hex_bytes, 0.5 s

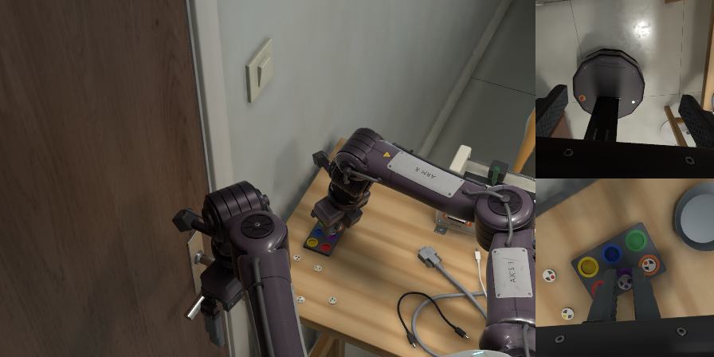R 80 1400 1185, -17 96 21, 78 0 63, 14. L -72 1053 742, 0 100 0, 61 0 79, 110. Camera 1439, -3 73 69, 100 4 0

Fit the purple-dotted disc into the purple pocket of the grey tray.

7D67FE8A4800800800E63800801800800800800000
